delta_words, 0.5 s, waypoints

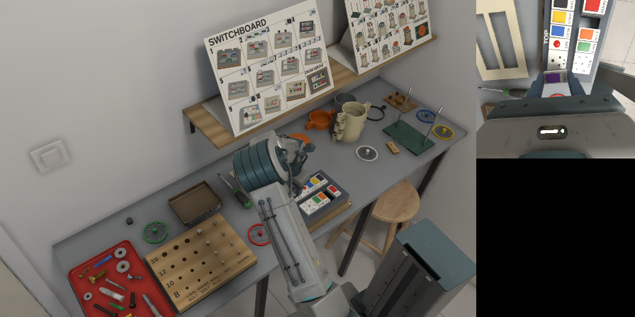R 182 1054 833, 13 98 15, 73 0 -68, 46. Base. Camera 1182, 0 74 68, 100 0 0

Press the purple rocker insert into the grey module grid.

R right 120 down 4 away 18 cw 10 close 10 B500500500
